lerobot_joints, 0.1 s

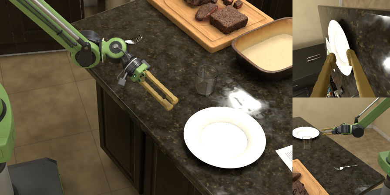R joints 18 14 139 -54 43 -29, 680 -351 84, 52 -75 -41, -27 31 -91, 25. Torso joints 146. Camera 227 -1423 1223, 23 68 -69, 95 -31 2
{"j1.pos": 17.8, "j2.pos": 14.0, "j3.pos": 138.8, "j4.pos": -54.1, "j5.pos": 43.1, "j6.pos": -29.5, "grip.pos": 26, "t1.pos": 145.9}

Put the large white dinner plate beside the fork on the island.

{"j1.pos": 18.1, "j2.pos": 14.2, "j3.pos": 139.2, "j4.pos": -54.2, "j5.pos": 43.2, "j6.pos": -26.7, "grip.pos": 26, "t1.pos": 146.0}
